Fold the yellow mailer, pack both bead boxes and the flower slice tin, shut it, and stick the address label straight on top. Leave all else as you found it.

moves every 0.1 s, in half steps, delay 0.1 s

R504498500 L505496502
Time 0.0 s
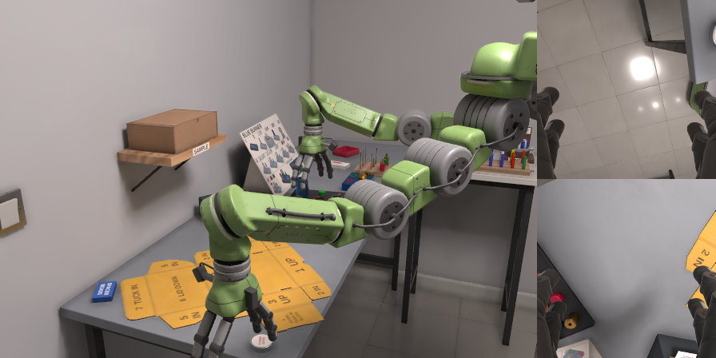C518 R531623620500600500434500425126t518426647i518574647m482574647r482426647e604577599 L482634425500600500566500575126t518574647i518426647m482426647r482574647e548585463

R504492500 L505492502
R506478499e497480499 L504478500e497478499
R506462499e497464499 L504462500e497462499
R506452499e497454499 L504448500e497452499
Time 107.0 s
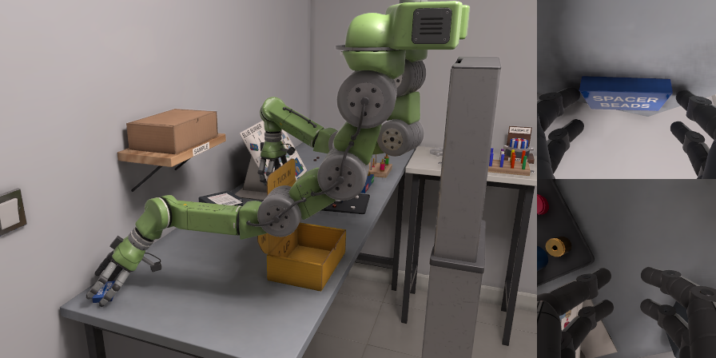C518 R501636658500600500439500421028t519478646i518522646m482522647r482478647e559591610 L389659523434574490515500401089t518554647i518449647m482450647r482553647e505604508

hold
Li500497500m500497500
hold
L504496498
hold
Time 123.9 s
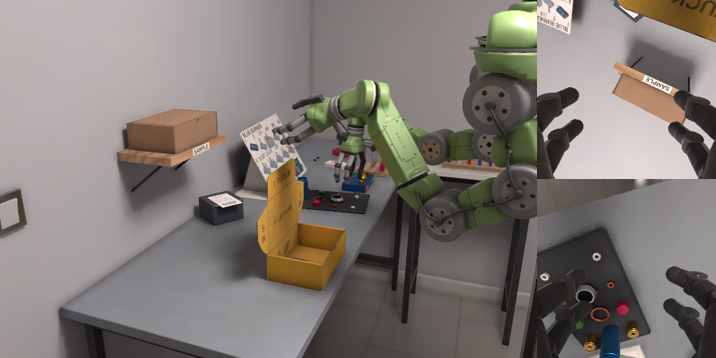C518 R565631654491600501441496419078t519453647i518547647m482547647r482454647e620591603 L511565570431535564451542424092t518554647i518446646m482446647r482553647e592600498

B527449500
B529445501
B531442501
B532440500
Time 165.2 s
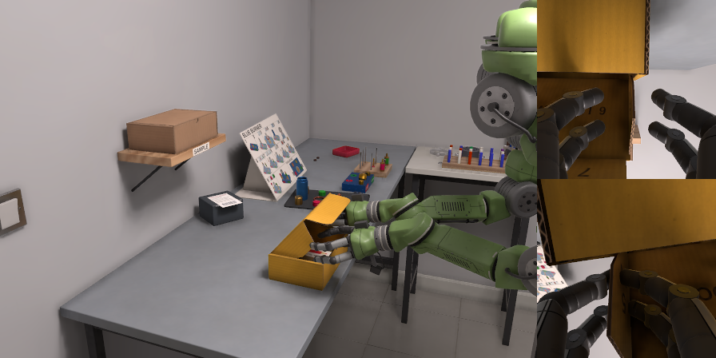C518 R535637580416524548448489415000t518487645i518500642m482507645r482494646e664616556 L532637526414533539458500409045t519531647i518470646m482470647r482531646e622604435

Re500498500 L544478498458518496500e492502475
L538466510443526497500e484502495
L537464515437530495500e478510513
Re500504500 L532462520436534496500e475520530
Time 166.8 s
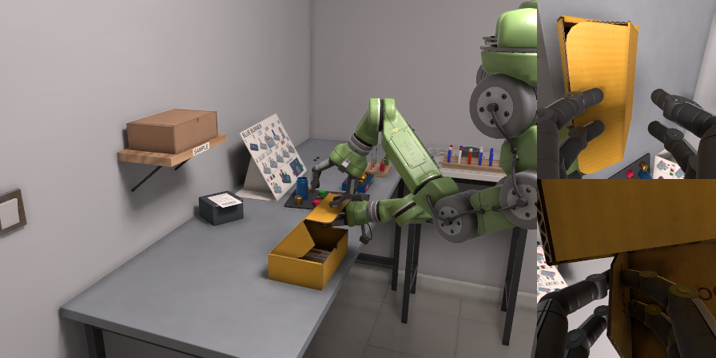C518 R535637580416525548448489415000t518487645i518500642m482507645r482494646e664615556 L532610550453586521422449535045t519531647i518470646m482469647r482531647e596597481

L498532501
L501526497
hold
hold
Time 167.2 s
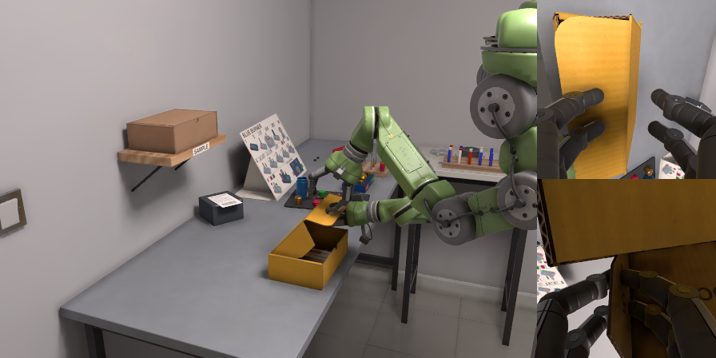C518 R535637580416524549448489415000t518487645i518500643m482507645r482494646e664616556 L532614550453586521422448535045t519531647i518470646m482471646r482531647e596599480

Li500498501
Rt500517491i500475482m500474485r500532478 Lm500498501
R503502501503496496500t500509496i500487492m500487494r500517491 Lm500497501
R503502501506492495500t500499500i500499500m500499500r500501500 Li500497501
R504502503508488494500i500501500m500501500r500499500
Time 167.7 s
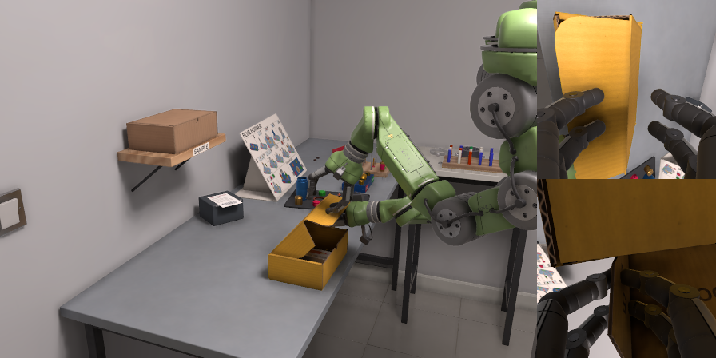C518 R535637580415524547450492414000t518487645i518502643m482507646r482493646e665615556 L532614550453586521422449535045t519531647i518470646m482470647r482531647e596599480

R505500502508486494500t500498500m500502500r500499500
R504500503510488493500t500498500i500500499m500502499r500499499 L499504498m500497501
R504500503510488493500t500496500i500501499m500503499r500498499 Lm500497500
R521498496505490493500t500491501i500514501m500511501r500487500
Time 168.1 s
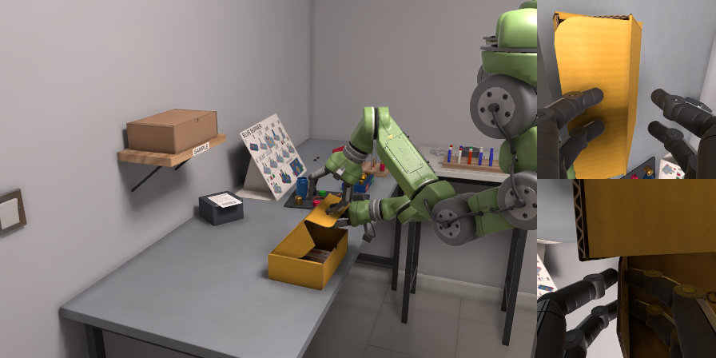C518 R536637581412525540458500409006t518484645i518506644m482510645r482490646e667614554 L532614550453586521422449535046t519531647i518469647m482469647r482531647e596599480

R546498484499496494500t500493501i500518501m500511501r500486500 Lm500497500
R561496474496500493500t500496501i500517502r500489501 Li500498500
R565496470496502493500i500508502m500505501r500496501
R565498473496502493500i500501501 Lm500499500
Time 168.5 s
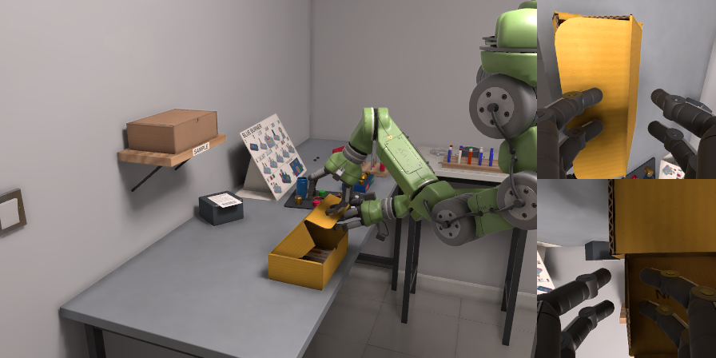C518 R547637576413531539459500409030t518478647i518523646m482520646r482478647e678610557 L532615550453586521422449535047t519531647i518468647m482467647r482531647e596599480

R560498477496504491500 Li500499500m500501500
R552496501497512481500 Li500501500
R539492534501524466500
R531492554501530457500 Lm500501500
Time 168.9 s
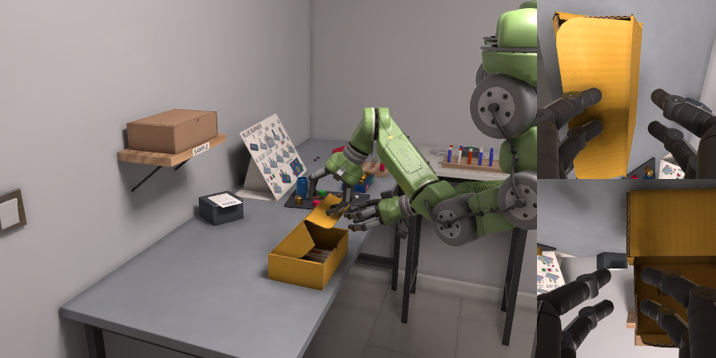C518 R559637577423544546451506413028t518478647i518522646m482522647r482478647e683606561 L532615550453586521422448535047t519531647i518468647m482468647r482531647e596599480

R529492559502532454500 Li500501500
R519488556495526453500 Lm500501500
R498484550486514453500
R477478545476502456500
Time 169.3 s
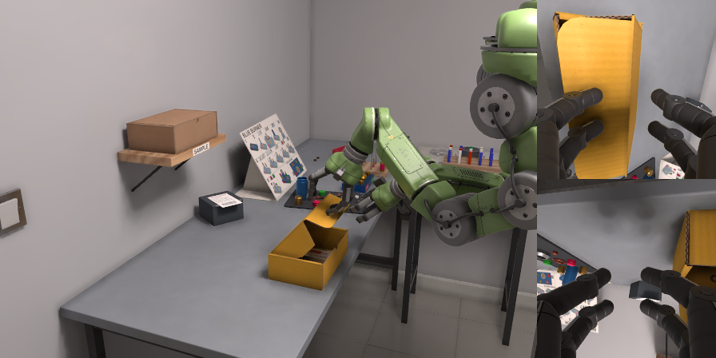C518 R563635589450568554442520421028t518478647i518522646m482522647r482478647e670607554 L532615550453586521422448535046t519531647i518469647m482469647r482531647e596599480

R461474539468492458500
R451474536468478462500
R446478531473464469500
R444486526480448474500
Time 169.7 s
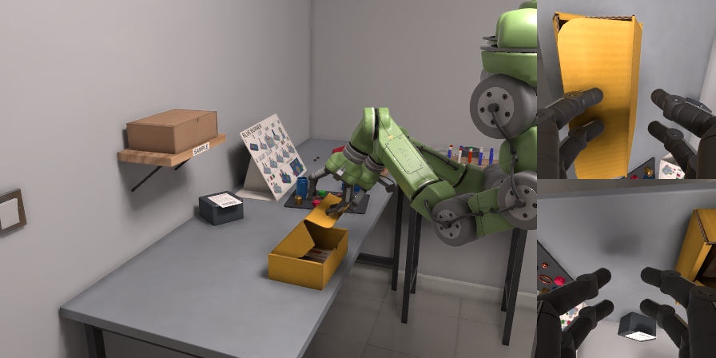C518 R554631596466589531460516410028t518478647i518522646m482522647r482478647e644605555 L531615550453586521422448535046t519531647i518469647m482469647r482531647e596599480

R439492521487436482500
R436496519488430486500
R435498517489428487500
R432498516488428488500
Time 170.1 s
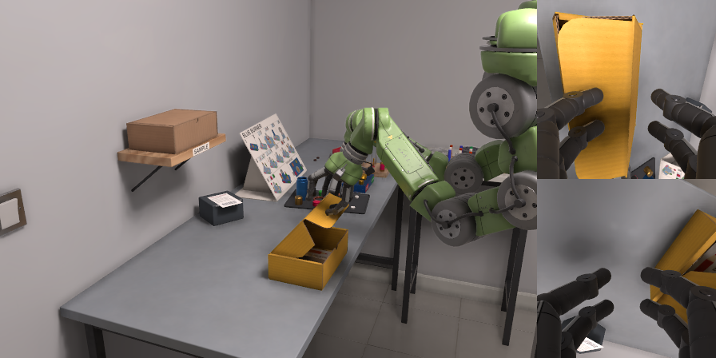C518 R540631600469595505511509401028t518478647i518522646m482522647r482478647e624599565 L532615550453586521422448535046t519531647i518469647m482469647r482531647e596599480

R431502514488428488500
R428508498492428493500 Li500500499
R421516476495430498500
R417524459497432504500
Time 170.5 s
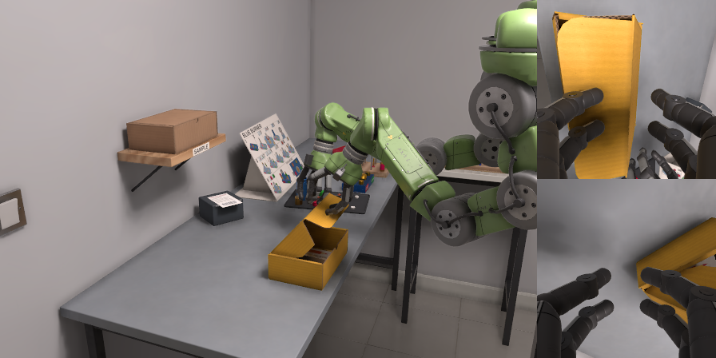C518 R524633600478596483561500421028t518478647i518522646m482522647r482478647e604591576 L531615550453586521422448535045t519531647i518470646m482469647r482531647e597599480

R412530448499432507500 Li500499501
R413534441499434507500 Lm500499500
R416534439497440508500
R431530434499456507500
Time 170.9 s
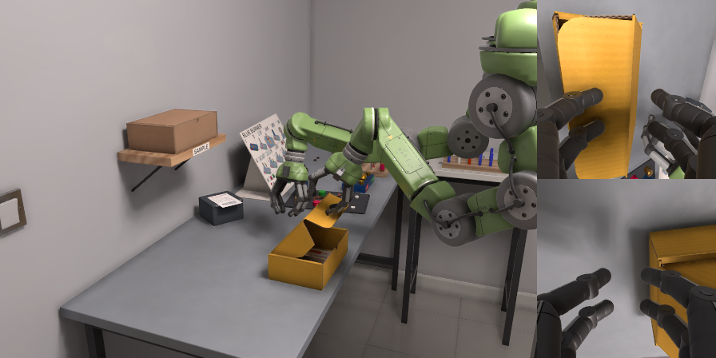C518 R505640589486595472591501459028t518478647i518522646m482522647r482478647e586583578 L532615550453586521422448535046t519531647i518469647m482469647r482531647e597599480

R449526429501476506500e457486477
R462526423502490504500
R470524421
R479520430
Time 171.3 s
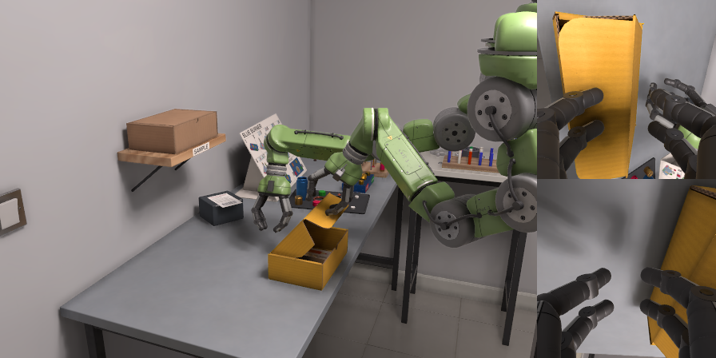C518 R495645573488595470596503471028t518478647i518522646m482522647r482478647e578580572 L531615550453586521422448535046t519531647i518469647m482469647r482531647e596600480

R490518445 L502500499
R501514462
R513510478
R516506492 Li500499500
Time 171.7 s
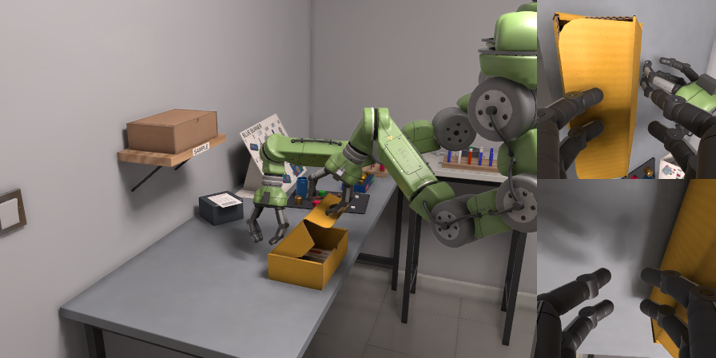C518 R495648564487595471595503470028t518478647i518522646m482522647r482478647e579583568 L531615550453586521422448535046t519531647i518469647m482469647r482531647e596600480

hold
hold
Ri500502501
Rm500501500
Ri500502501 L497508499499500498500
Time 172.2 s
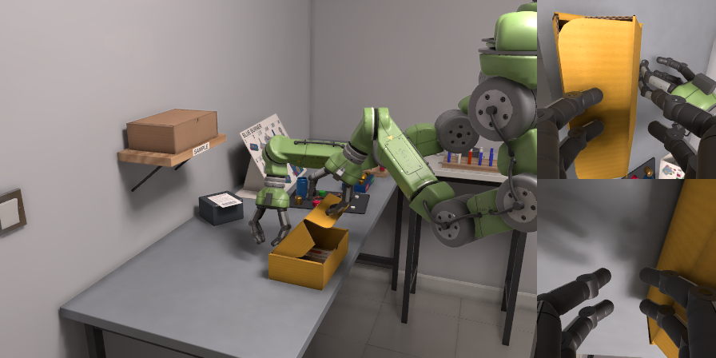C518 R496649564487595470595503470027t518478647i518521646m482521647r482478647e579584568 L532615550453586521422448535046t519531647i518469647m482469647r482531647e596600480

Ri500502501 L494522496498502496500i500500499m500501500
L491534495497502495500
Ri500503500m500502500 L492538497i500499500
L495538498498500496500m500498501
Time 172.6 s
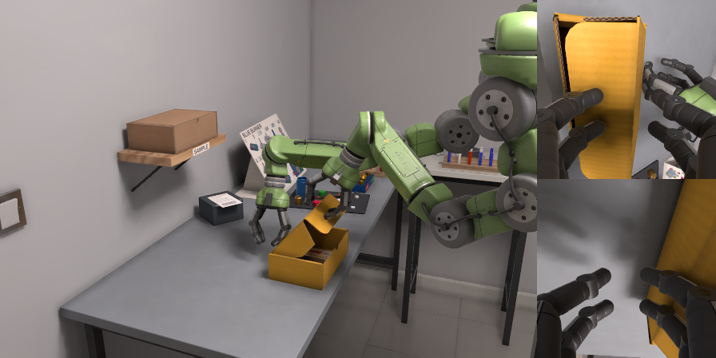C518 R496649564487595470595503470028t518478647i518521647m482521647r482478647e579584568 L530620550456587520421451536046t519531647i518469646m482471646r482531647e596601480

L496538500i500500501
L496538502m500498501
Rm500502500 L498538501
Rm500502500 L502540499500500500500
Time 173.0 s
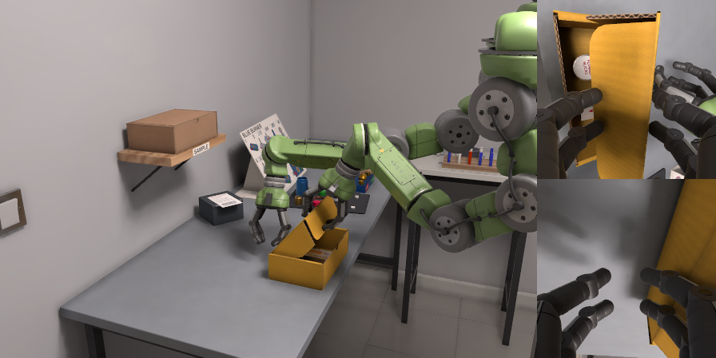C518 R496649564487595470595503470028t518478647i518521646m482522646r482478647e579584568 L529628550457588520420453537047t519531647i518469647m482469647r482532647e596603479

L505540497t499499500
Ri500504501 L512538496
L517536494r500499499
L518532491497500495500
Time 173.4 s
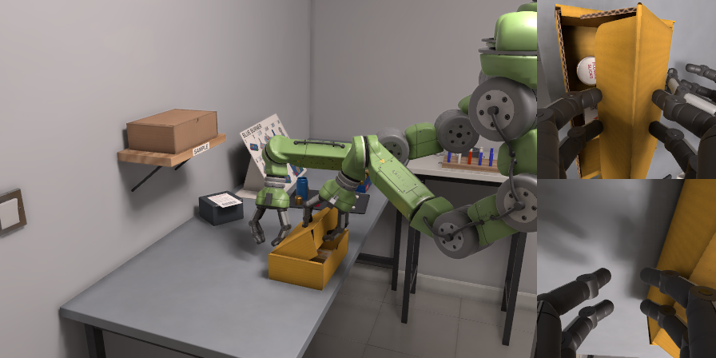C518 R496649564487595470595503470028t518478647i518521647m482522646r482478647e579584568 L530635549457588520420453537048t518532647i518468647m482467647r482532647e598605476

Rm500502501 L517524494492500484500
L513516496488500475500t500496499i500506498m500506498r500494499
L510512497487500469500t500492499i500511498m500511498r500489499
L507510496485502465500i500510498
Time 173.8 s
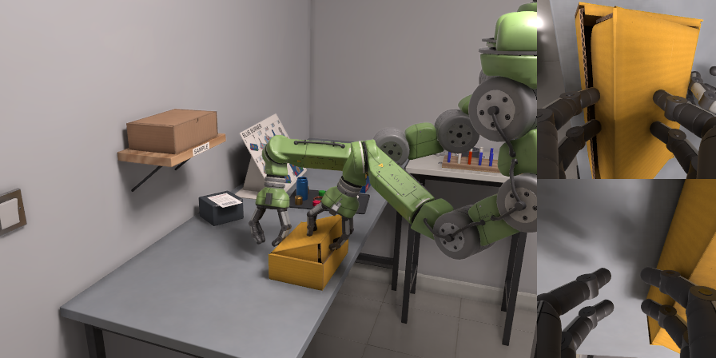C518 R496649564487595470595503470029t518478647i518522647m482523647r482478647e579584568 L533639548468594514415465539049t518532647i518468647m482467647r482533646e595603480

L507510496484502463500m500508499
Ri500502500m500499500 L507516496483500466500i500508498m500508498r500489498
L507524496485500470500t500494499i500509498m500509498r500487498
L505524497489500478500t500496498i500507498m500507498r500490498
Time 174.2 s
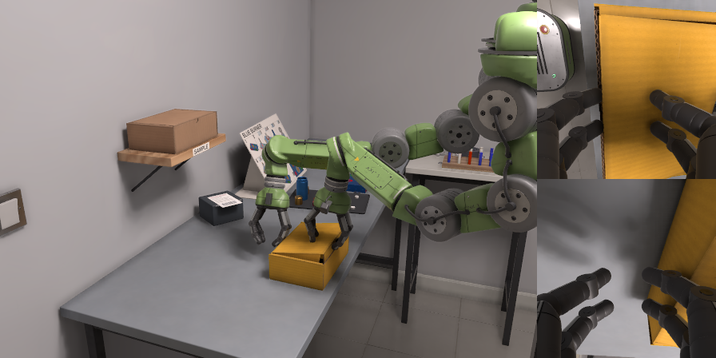C518 R496649564487595470595503470029t518478647i518523647m482523647r482478647e579584568 L535642547491600504410490542042t518528646i518471646m482470646r482532646e587596487

Lt500497499i500505499m500505499r500493499
Ri500501500m500499500 Lt500501500i500498501m500498501r500502501
Lt500499501i500499501m500499501r500500501
Lt500503501i500496501m500496501r500505501
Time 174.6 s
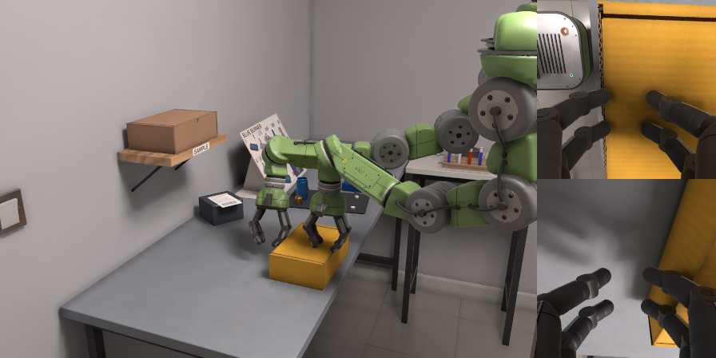C518 R496649564488595470595503470030t518478647i518523647m482522647r482478647e580584568 L535644547498600501409497542033t518526645i518477645m482476645r482524645e586595488

Ri500501500 Li500495501m500496501
Rt500501500i500501500m500499500r500501500 Lt500503500i500494501r500505501
R504498498i500498500 L504494498m500497500r500504501
R508498498500502500500 L508480498t500503501r500504501
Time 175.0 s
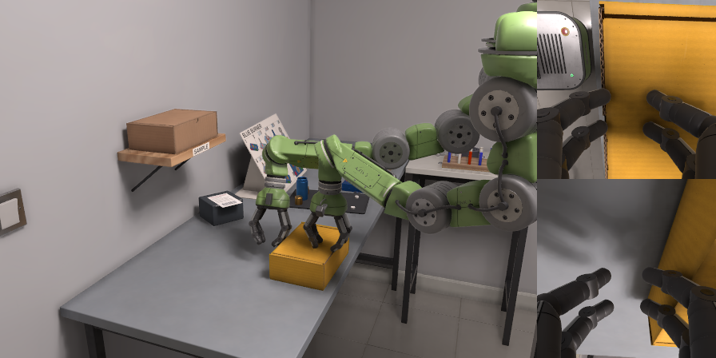C518 R496649564487595470595503470029t518478647i518523647m482522647r482479647e580584567 L535644547498600501409498542036t518528646i518476645m482472647r482526645e586595488

R505486502 L515460495504500507500t500503501i500495501m500497500r500504501
R499470503i500499500 L525442488510500520500
R505456515 L509448469511494522500
R519448533 L475470445505482511500
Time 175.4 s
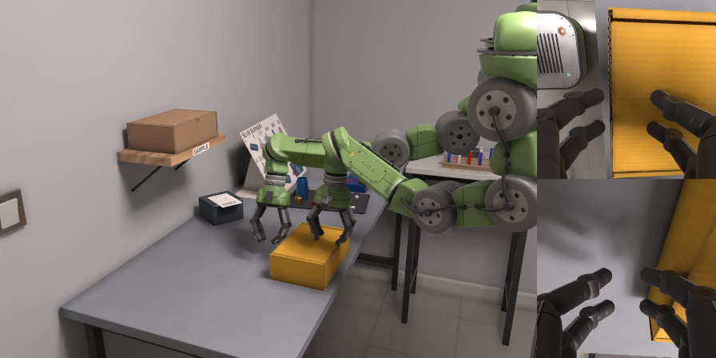C518 R496645565487595470595503469027t518479647i518521647m482521647r482479647e580583568 L538635545489599505410488541045t518531647i518470646m482469646r482531647e592595482

R530450548 L446492431501474497500
R535450556 L429502424498470492500
R532464556507502505500 L423506422497468490500
R523480547521506516500 L424506419498468492500
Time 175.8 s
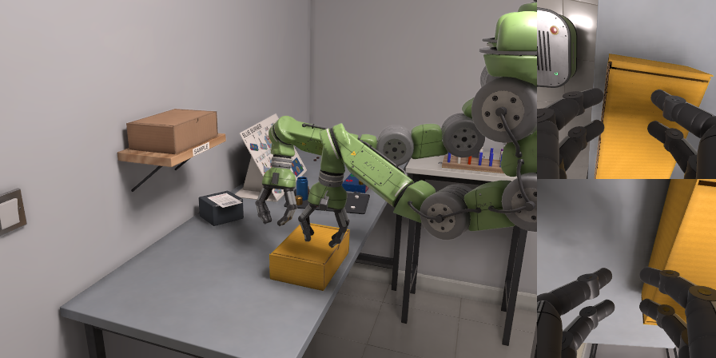C518 R502634576486595471595505469026t518479647i518521647m482521647r482479647e586584572 L526633530490599504403489523045t518531647i518470646m482469646r482531647e587593479

R516492541531510527500 L427504416498468492500
R511494546537512535500 L428504413498468492500
R507494541542512535500 L427504416496468493500
R502492526545514531500 L426506418496468493500
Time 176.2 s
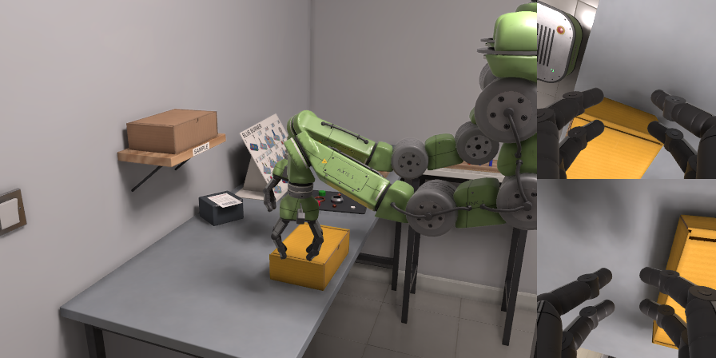C518 R504632586464593496588532466026t518479647i518521647m482521647r482479647e599597567 L509635512497600502400497499045t518531647i518470646m482469646r482531647e577590478

R500494513535512521500 L444504441497476495500
R498496505518506509500 L473500473
hold
hold
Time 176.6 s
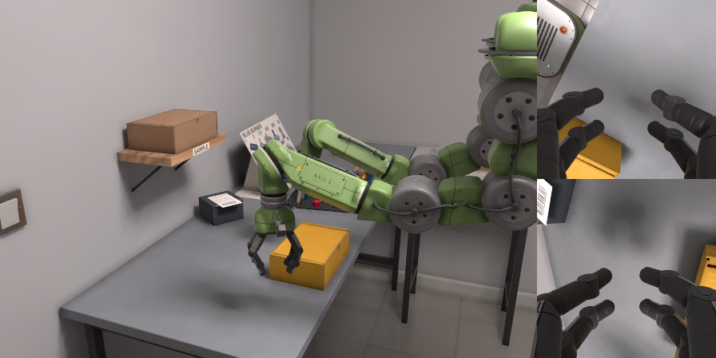C518 R503631590454587517581549469026t518479647i518521647m482521647r482479647e604601563 L499636502500600500401500485045t518531647i518470646m482469646r482531647e571588476

hold
L504498500500500500500
hold
R502500499
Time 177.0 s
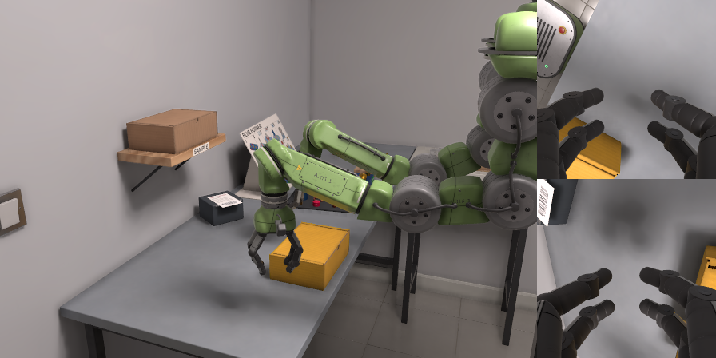C518 R504631590454587517581549469026t518479647i518521647m482521647r482479647e604601563 L500635502500600500401500485045t518531647i518470646m482469646r482531647e571588476

hold
R504498500
hold
hold
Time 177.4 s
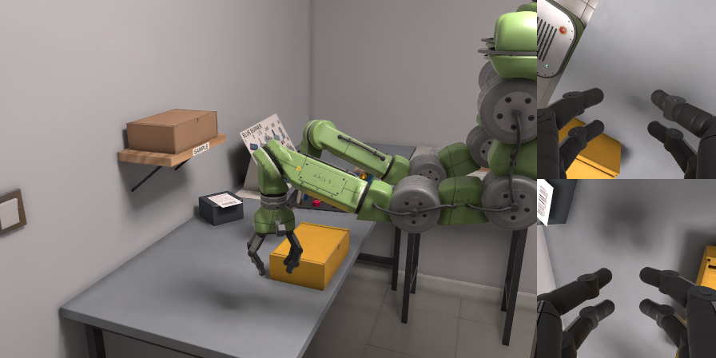C518 R504631590454587517581549469026t518479647i518521647m482521647r482479647e604601563 L500635502500600500401500485045t518531647i518470646m482469646r482531647e571588476

R502498499 B501500500
B507499500
B517497500
B528494500
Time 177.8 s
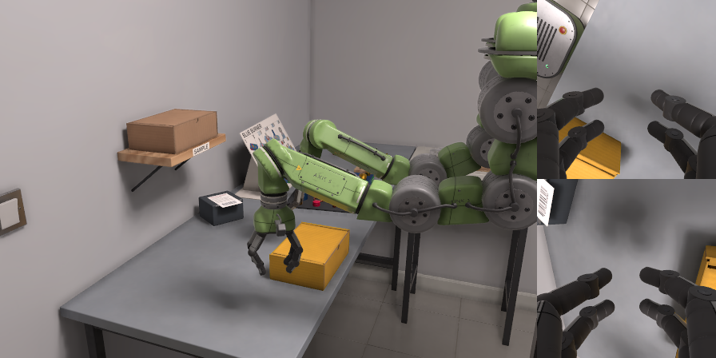C518 R503630590453587517581550469026t518479647i518521647m482521647r482479647e601601565 L499635503500600500401500485045t518531647i518470646m482469646r482531647e568588478

B537493500
B543492501
B546491501
B545491500
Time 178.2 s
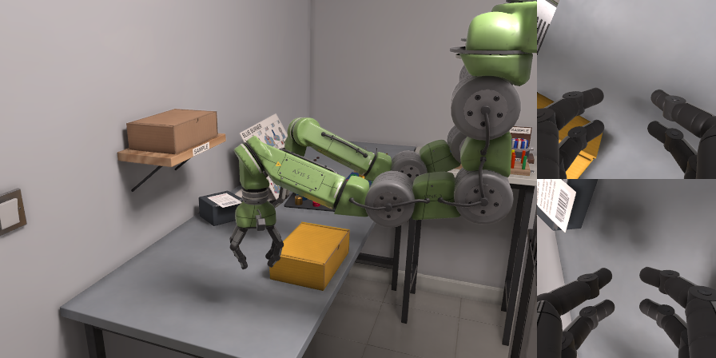C518 R488631600454587517581549469026t518479647i518521647m482521647r482479647e586601575 L484636513500600500401500485045t518531647i518470646m482469646r482531647e553588488

B542492500
B535493500
B526495500
B515497500
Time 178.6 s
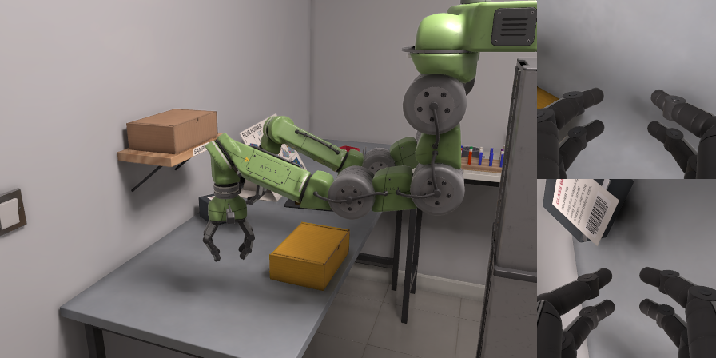C518 R473632610454587517582549469026t518479647i518521647m482521647r482479647e574601584 L469636523500600500401500485045t518531647i518470646m482469646r482531647e541588497

hold
hold
hold
hold
